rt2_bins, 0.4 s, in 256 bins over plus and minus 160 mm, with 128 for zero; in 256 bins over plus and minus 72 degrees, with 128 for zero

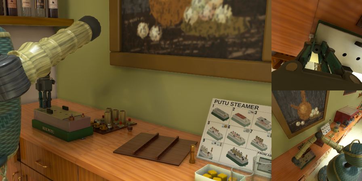R 543 386 125, -1 0 -100, 4 -100 0, 22. Base. Camera -324 -1175 536, 71 68 -19, 69 -72 1

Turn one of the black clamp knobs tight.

0 128 127 128 128 128 55 215 128 128 128
